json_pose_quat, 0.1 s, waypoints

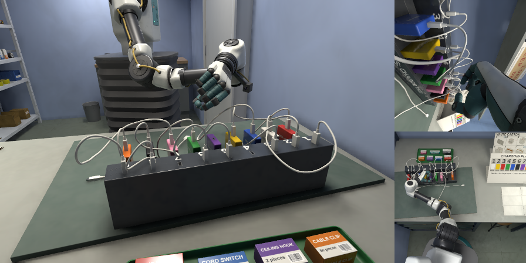R 337 -607 180, -70 -41 -59, 41 -90 14, 11, tips 17 28 106, 17 65 108, 6 43 74, -10 40 66, -21 39 60. Base. Camera 414 -1141 347, -13 91 -39, 99 13 -2
{"arm": {"position": [0.337, -0.607, 0.180], "rotation": [0.154, 0.878, 0.160, -0.425], "gripper": 0.011, "thumb": [0.017, 0.028, 0.106], "index": [0.017, 0.065, 0.108], "middle": [0.006, 0.043, 0.074], "ring": [-0.010, 0.040, 0.066], "little": [-0.021, 0.039, 0.060]}, "base": [0.000, 0.000, 0.000]}

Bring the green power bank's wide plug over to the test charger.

{"arm": {"position": [0.321, -0.574, 0.167], "rotation": [0.153, 0.889, 0.279, -0.329], "thumb": [0.016, 0.029, 0.106], "index": [0.018, 0.066, 0.107], "middle": [0.006, 0.044, 0.074], "ring": [-0.010, 0.041, 0.066]}, "base": [0.001, 0.000, 0.000]}
